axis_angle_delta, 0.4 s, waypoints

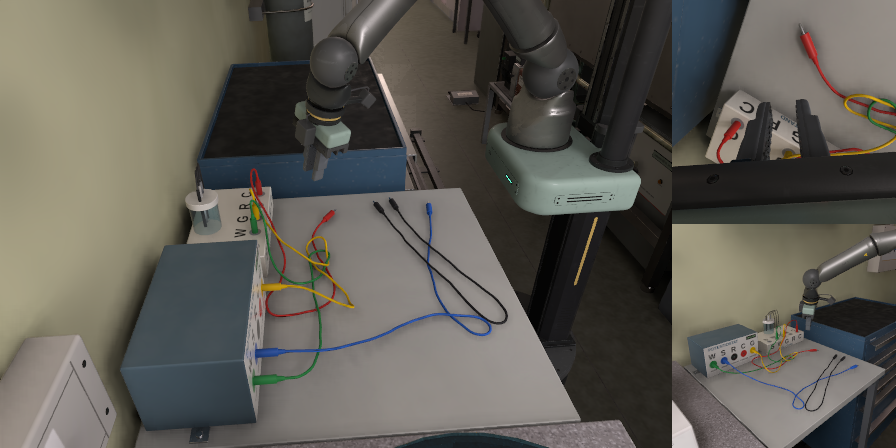R 589 243 125, 20 -19 -96, -51 82 -27, 20. Camera 589 1093 587, -4 -82 -57, -100 7 -3

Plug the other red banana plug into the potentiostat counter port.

position: -1.1 0.6 -0.9; rotation: -0.28 0.84 0.46 18.0
